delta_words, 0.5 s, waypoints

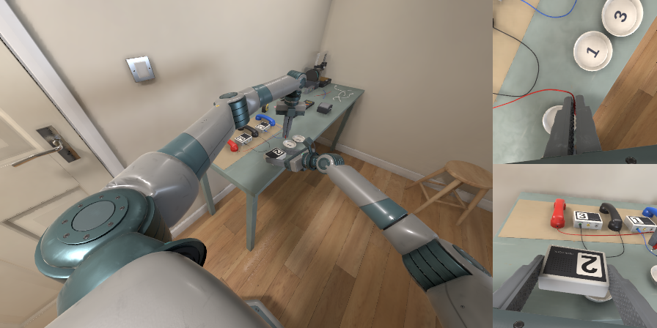R 138 496 595, -57 44 69, 77 0 63, 89. L 202 467 731, 0 100 0, 100 0 -8, 4. Camera 1365, 0 68 73, 100 0 0

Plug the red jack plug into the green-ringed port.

R right 17 up 2 away 24 cw 11 close 10 L left 49 down 15 near 1 ccw 25 close 4
